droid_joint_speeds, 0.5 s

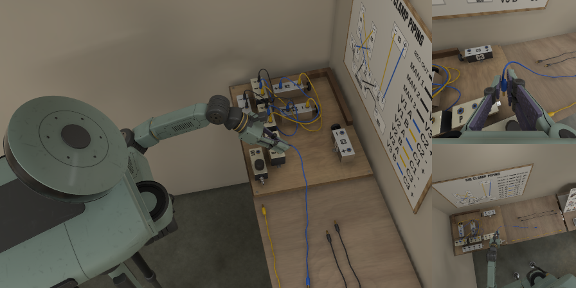R joints -91 76 69 127 84 63 3, 694 77 164, 61 -50 -61, -62 -79 3, 11. Torso joints 616. Base. Camera 244 -646 1326, 19 58 -80, 88 -45 -12

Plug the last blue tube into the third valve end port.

[-0.12, -0.19, 0.16, 0.00, 0.28, -0.20, -0.04, 1.00, 0.000, 0.000, 0.000, 0.000]
